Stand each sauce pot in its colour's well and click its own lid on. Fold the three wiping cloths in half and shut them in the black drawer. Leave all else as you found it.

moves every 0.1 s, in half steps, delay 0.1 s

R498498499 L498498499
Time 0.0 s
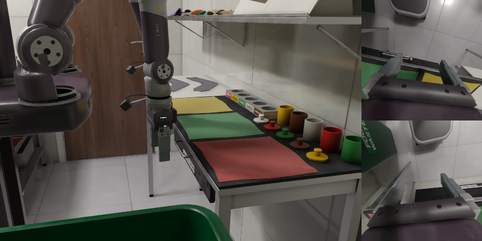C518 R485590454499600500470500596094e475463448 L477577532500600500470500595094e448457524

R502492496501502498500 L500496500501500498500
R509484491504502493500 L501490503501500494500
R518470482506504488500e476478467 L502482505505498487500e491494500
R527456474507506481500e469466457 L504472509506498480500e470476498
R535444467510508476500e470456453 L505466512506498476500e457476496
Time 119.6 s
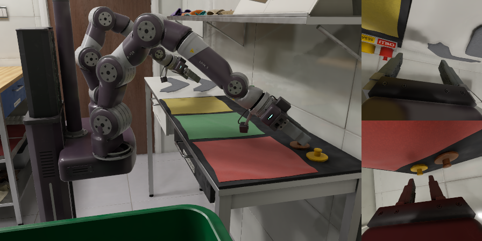C518 R585577446579558479527499596036e481507475 L515569629571557540451500587094e422500576

hold
R498498499
hold
hold
hold
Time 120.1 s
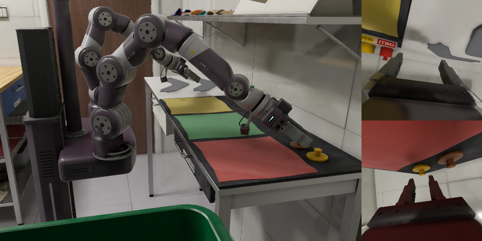C518 R585577445579557478527500596036e482507474 L515568629571557540451500587094e422500576

hold
R497498501
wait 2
R504502500
R510506498
R517512498
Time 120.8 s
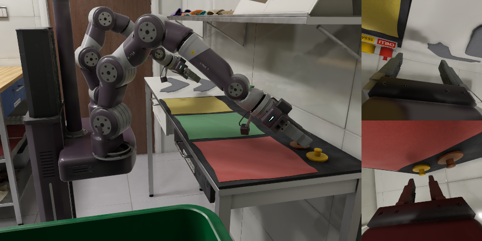C518 R585578445579557478527500596036e483508474 L515568629571557540451500587094e422500576

R522516496
R526518493
R525518495
R520514497
R512508499
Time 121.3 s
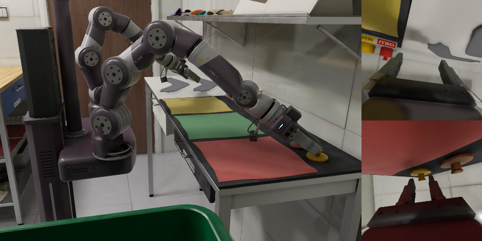C518 R592582444579558478527500596036e489512472 L515569629571557540451500587094e422500576

R504500500501500498500
hold
hold
hold
R497498501500500500464
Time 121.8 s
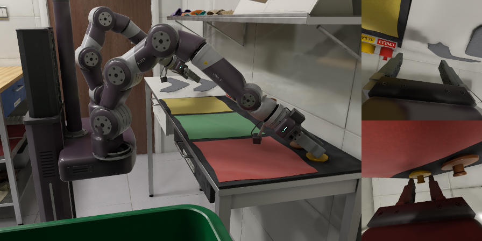C518 R594584444579557478527500596036e491513472 L515568629571557540451500587094e422500576

hold
hold
hold
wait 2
R497486501
R496474500
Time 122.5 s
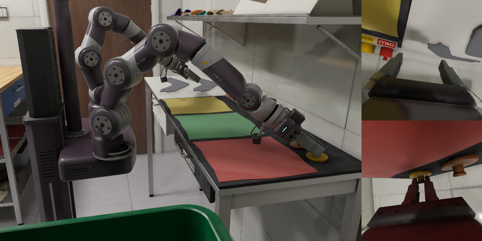C518 R593584444579557478527500596019e491513472 L515569629571557540451500587094e422500576

R494462503500498500500
R492452511e486470506
R487452534500492500500e482458513 Le500502500
R482458561500488500500e475462521 Le500500500
R479466579500486500500e468470526
